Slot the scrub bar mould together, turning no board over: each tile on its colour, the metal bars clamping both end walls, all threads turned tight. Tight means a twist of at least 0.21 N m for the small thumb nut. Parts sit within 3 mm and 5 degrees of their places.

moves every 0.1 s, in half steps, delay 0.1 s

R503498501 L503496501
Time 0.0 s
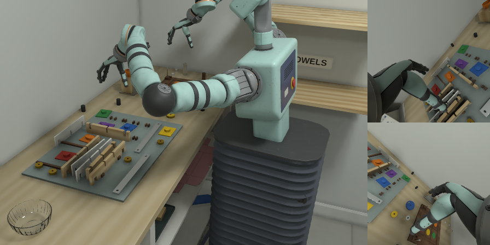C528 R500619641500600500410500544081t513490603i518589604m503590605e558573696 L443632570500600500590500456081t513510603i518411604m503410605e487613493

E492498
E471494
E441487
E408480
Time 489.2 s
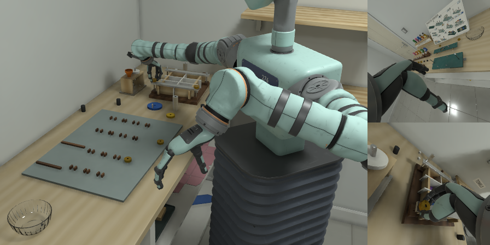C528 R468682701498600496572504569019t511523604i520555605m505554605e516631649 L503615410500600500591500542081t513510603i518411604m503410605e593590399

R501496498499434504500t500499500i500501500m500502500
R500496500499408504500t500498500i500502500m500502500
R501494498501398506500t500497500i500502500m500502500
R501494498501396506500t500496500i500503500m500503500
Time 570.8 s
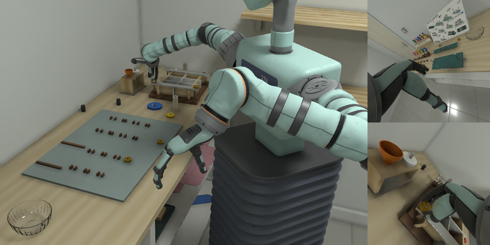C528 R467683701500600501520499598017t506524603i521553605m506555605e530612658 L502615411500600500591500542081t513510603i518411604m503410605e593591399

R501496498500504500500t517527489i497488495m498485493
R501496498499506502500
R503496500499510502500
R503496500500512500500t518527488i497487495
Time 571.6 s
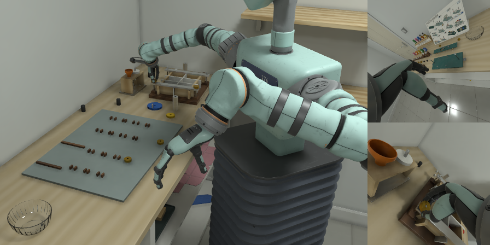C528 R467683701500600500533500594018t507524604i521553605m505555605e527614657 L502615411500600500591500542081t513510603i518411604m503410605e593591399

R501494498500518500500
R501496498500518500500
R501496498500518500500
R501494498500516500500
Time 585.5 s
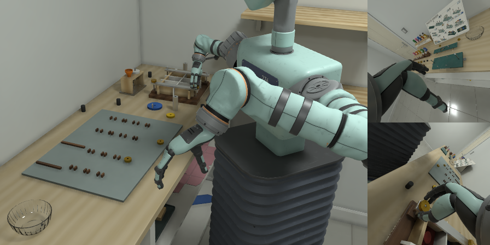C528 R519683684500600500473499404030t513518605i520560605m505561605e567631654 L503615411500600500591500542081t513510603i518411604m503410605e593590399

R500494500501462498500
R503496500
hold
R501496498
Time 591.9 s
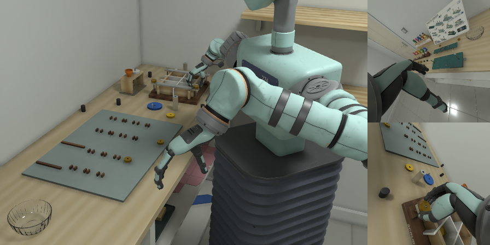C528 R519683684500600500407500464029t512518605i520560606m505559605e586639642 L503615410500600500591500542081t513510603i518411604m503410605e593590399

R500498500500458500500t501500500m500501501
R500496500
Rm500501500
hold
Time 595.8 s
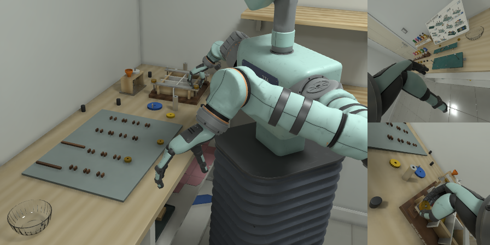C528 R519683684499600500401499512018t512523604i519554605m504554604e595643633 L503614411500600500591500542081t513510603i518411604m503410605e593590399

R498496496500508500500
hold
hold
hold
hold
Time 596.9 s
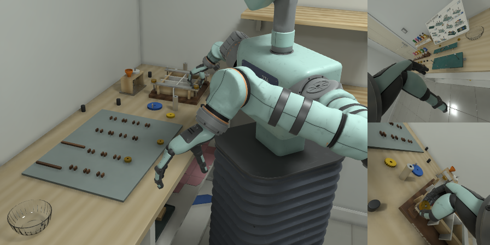C528 R519683684499600500401499516018t512523604i519555605m504554604e595643633 L503615411500600500591500542081t513510603i518411604m503410605e593590399

R498496499500470500500t500499500i500501500m500501500
R500496497500462497500t499499500i500501500m500501500
R500498497500446497500t499499500i500502500m500502500
R500498500500434500500t499498500i500502500m500502500
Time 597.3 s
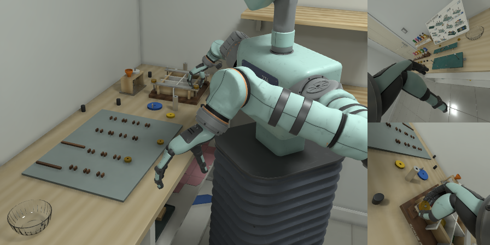C528 R519683684500600500401500489023t513521605i520557606m504556605e591640638 L503615411500600500591500542081t513510603i518411604m503410605e593590399

R500496500500430500500t499496500i500504500m500505500
R500496500500434500500t500496499i500503500e455486536
R500498500500458500500t500498499m501503500
Rt501500500
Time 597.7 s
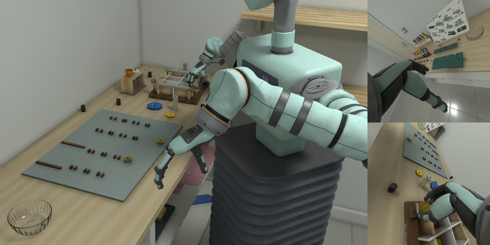C528 R519683684500600500418500443031t512517604i520560606m504561605e583637645 L503615411500600500591500542081t513510603i518411604m503410605e593590399

hold
hold
Rt500505500i500494500m500496500
Rt500505500
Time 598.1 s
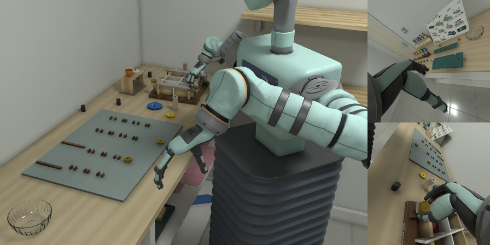C528 R519683684500600500419500441031t513517604i520561606m505561605e583637645 L503615410500600500591500542081t513510603i518411604m503410605e593590399

Rt500505500i500494500m500496500
Rt500499500i500495500m500496500
Rt500499500i500499500m500496501
Rt500501499i500498499m500498500
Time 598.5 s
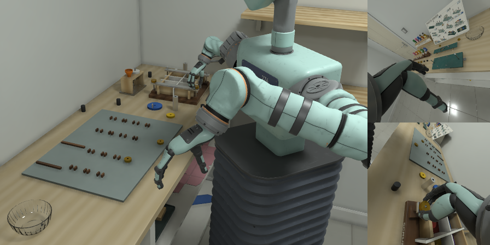C528 R519683684500600500419500441023t513519605i520555606m505555606e583637645 L503615410500600500591500542081t513510603i518411604m503410605e593590399

R502498501t501513497i499493498m500497498
Rt502523493i498488496m500493496
Rt502521494
Rm500493497
hold
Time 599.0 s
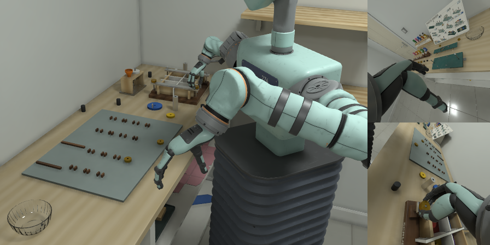C528 R519683684500600500419500441020t513522604i520555606m505554604e583637645 L503615411500600500591500542081t513510603i518411604m503410605e593590399

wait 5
R500496500500514500500
R500496500500528500500
R501496498500534500500
R501496498500536500500t504520494i498487496m499492497
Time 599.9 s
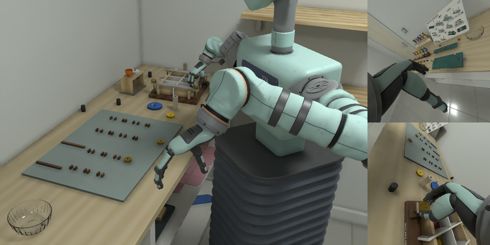C528 R519683684500600500410500456019t511522604i520554605m506555605e586638643 L503615410500600500591500542081t513510603i518411604m503410605e593590399

R500496500500536500500t505523492i498486495m499490496
R500496500502534501500t506526491i498485495m499489496
R500496500502530501500t507527490m500488495
R500496500500526500500
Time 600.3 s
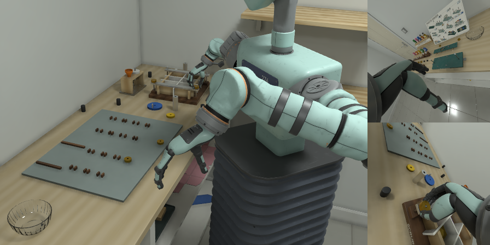C528 R519683684500600500402500480018t510523604i521553605m505554605e591640639 L503615410500600500591500542081t513510603i518411604m503410605e593590399

R501496498500516500500
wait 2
Rt509527489i497485494
hold
R500496500500502500500
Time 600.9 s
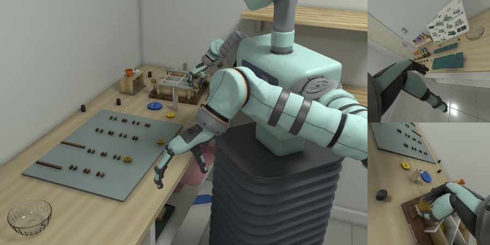C528 R519683684500600500401500487018t510523604i522553605m506554605e592640638 L503615411500600500591500542081t513510603i518411604m503410605e593590399

R500496500500504500500
R501496498500508500500
R501496498500512500500
R501496498500514500500t509527489i496484494
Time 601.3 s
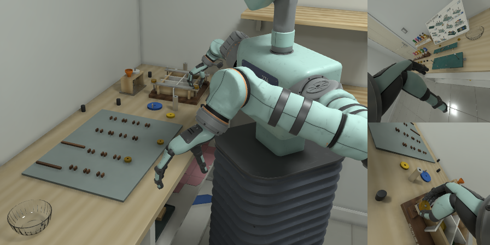C528 R519683684500600500400500491018t511523604i522553605m506554605e593640637 L503615411500600500591500542081t513510603i518411604m503410605e593590399

R501496498500514500500
R501496498500516500500
R501496498500516500500
R501496498500516500500
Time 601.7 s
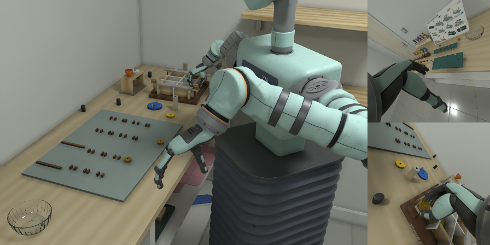C528 R519683684500600500400500502018t511523604i522554605m506554605e594641635 L503615411500600500591500542081t513510603i518411604m503410605e593590399

R500496497500516500500t510527489e504512488
R500496497500516500500
R501496498500516500500e501516486
hold
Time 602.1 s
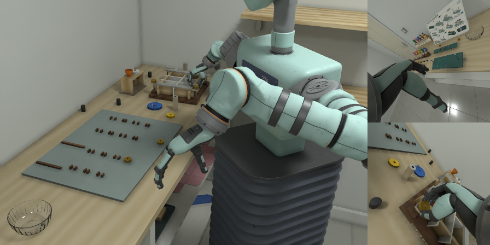C528 R519683684500600500401500512018t511523604i522553605m506555605e595642634 L503615411500600500591500542081t513510603i518411604m503410605e593590399

R500496497500504500500t513527489i495484494m498487494
hold
hold
R500496500
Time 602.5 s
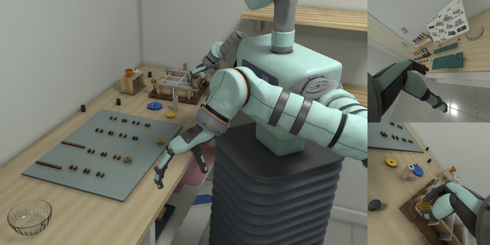C528 R519683684500600500401500516019t510523604i520553605m505555605e595644633 L503615411500600500591500542081t513510603i518411604m503410605e593590399

Rt503524489
hold
Rt501524490i498486494
R502498501500500500500
Rt499524491
hold
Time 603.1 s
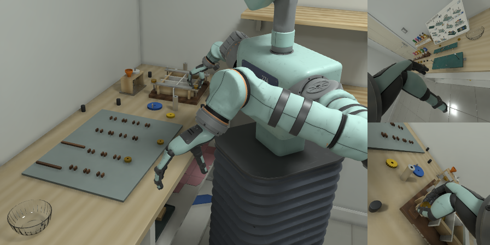C528 R519683683500600500401500516016t518524604i519552605m504554604e594644632 L503615410500600500591500542081t513510603i518411604m503410605e593590399

hold
R502496504500492500500t499521492i499488496m500490495
R503496505500480500500t500509498i500495499m500495499
R503496505502470501500t500499500i500501500m500501500
R503496505502462501500
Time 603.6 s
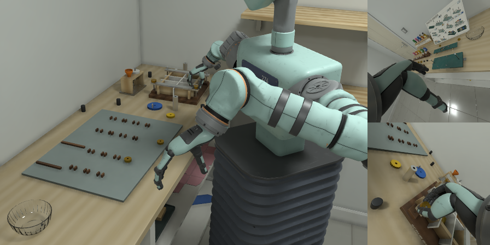C528 R519683683500600500400500502018t520524604i520554606m504555605e593643635 L503615410500600500591500542081t513510603i518411604m503410605e593590399

R502498504500448500500t498498500i499501500m500502500
R502498501500434500500t498498500i499501500m500502500
R502498501500428500500t498495500i499503499m500505500e456482542
R500498500500432500500t495495500i500504499m501506500
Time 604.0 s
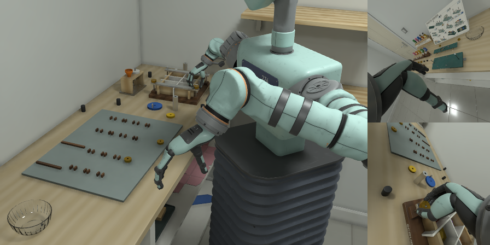C528 R519683684500600500410499457025t519521604i519558606m504558605e586639642 L503615411500600500591500542081t513510603i518411604m503410605e593590399

R500496500500458500500t495496500i501504499
Rt496499500i501502500m501501500
Rm501499500
Rt498501500
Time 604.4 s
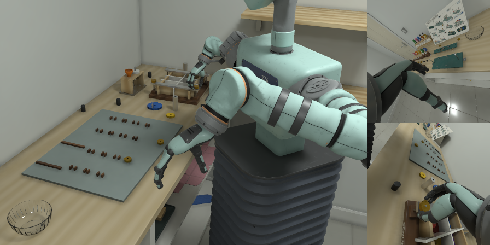C528 R519683684499600500419499441031t514518604i519561605m505562605e583637645 L503615411500600500591500542081t513510603i518411604m503410605e593590399

Rt499502500i501499500m500498500
Rt499504500i501493500m500493500
Ri500496500m500496500
Rt500504500i500496500m500496500
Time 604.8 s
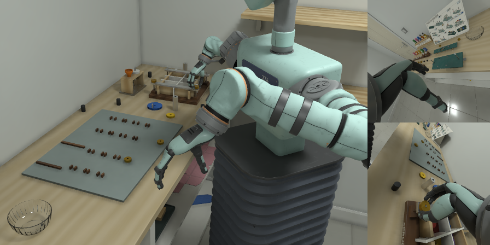C528 R519683684500600500419499441025t513520604i520557605m505558605e583637645 L503615411500600500591500542081t513510603i518411604m503410605e593590399

Rt500499500i500496500m500501500
Rt500503500i500498500m500499500
Rt501513497i499495499m500494498
Rt502521494i498492497m499490497
Rt501516495m499493497
Rt501517494i499492497m500492497
Rt501517494m500492497
Rt501518494i499491497
hold
Rt501519494m500491497
